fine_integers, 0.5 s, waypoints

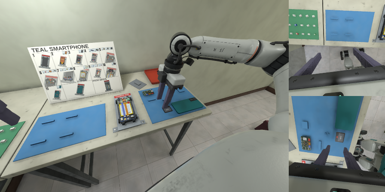R 398 -278 67, 2 11 -99, -98 18 0, 54. L 418 249 208, 0 0 -100, 0 -100 0, 128. Head -28 42. Camera 143 -40 407, 65 -35 -67, -48 -88 0
39760,-27788,6735,-19573,23476,1038,5387,41824,24900,20786,31415,28,16,12800,-4971,7333

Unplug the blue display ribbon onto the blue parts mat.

45711,-14592,7356,-16686,19986,5542,10556,41842,24863,20789,31414,22,12,12800,-4963,7335
